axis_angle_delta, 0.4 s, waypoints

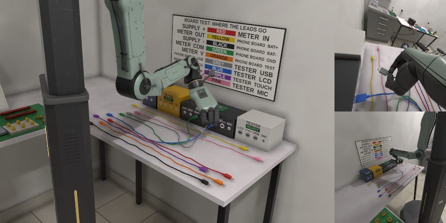R 463 75 85, 23 -1 -97, -9 -100 -1, 0, tips 22 45 129, 25 62 131, 8 54 76, -13 51 68. Base. Camera -195 -1003 643, 36 85 -38, 93 -38 3

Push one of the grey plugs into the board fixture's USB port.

position: -0.7 5.6 -2.3; rotation: -0.01 -0.15 0.99 14.9; thumb: 0.1 0.9 -0.4; index: 0.1 -0.6 -0.4; middle: 0.0 0.0 0.0; ring: 0.0 0.0 0.1
base: 0.0 0.0 0.0
